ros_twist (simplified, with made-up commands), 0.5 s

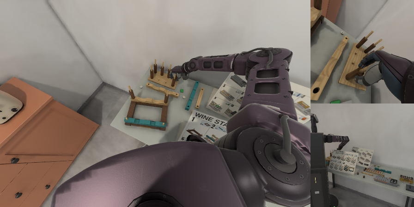R 543 -254 90, 0 0 -100, 81 59 0, 25, tips 13 21 104, 20 58 105, 6 58 105, -8 33 55, -18 32 50. Base. Camera 113 -17 644, 44 -10 -89, -23 -97 0

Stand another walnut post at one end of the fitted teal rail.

twist: {linear: {x: 0.000, y: 0.000, z: -0.004}, angular: {x: 0.00, y: 0.00, z: 0.00}}
gripper: {position: 0.004}
thumb: {thumb_x: 0.000, thumb_y: 0.014, thumb_z: -0.002}
index: {index_x: -0.002, index_y: -0.006, index_z: -0.001}
middle: {middle_x: 0.000, middle_y: 0.002, middle_z: 0.000}
ring: {ring_x: 0.000, ring_y: 0.000, ring_z: 0.000}
little: {little_x: 0.002, little_y: 0.002, little_z: -0.002}
cmd_vel: {linear: {x: 0.000, y: 0.000}, angular: {z: 0.000}}
